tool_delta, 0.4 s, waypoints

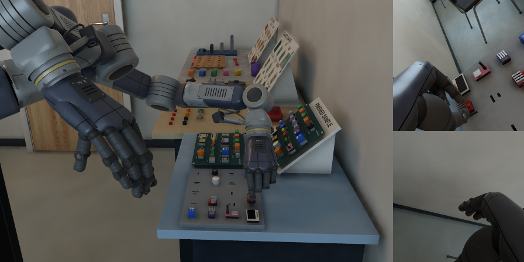R -123 257 485, 0 100 0, 90 0 -45, 96, tips 15 -12 123, 21 106 124, 4 106 125, -13 107 122, -28 104 102. L 123 511 836, -1 100 -4, 8 4 100, 0, tips 15 -36 124, 16 -59 125, 7 -43 71, -10 -40 63, -21 -39 57. Base. Camera 1355, -1 38 93, 100 3 0

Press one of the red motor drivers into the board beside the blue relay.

R500500500 L509536465500500500501t502488496i502512496m500500497r500500496l501500497 B500500500
